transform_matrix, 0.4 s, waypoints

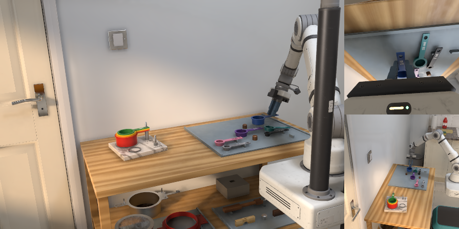R 590 -153 70, 0 43 -90, -100 1 0, 19. Base. Camera -833 854 571, 91 -32 -27, -34 -94 -6
matrix: -0.011 -1.000 0.004 0.590 -0.904 0.012 0.427 -0.153 -0.427 0.001 -0.904 0.070; gripper: 0.019
base: 0.000 0.000 0.000

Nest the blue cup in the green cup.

matrix: -0.003 -1.000 0.001 0.597 -0.904 0.003 0.427 -0.093 -0.427 0.000 -0.904 0.137; gripper: 0.011
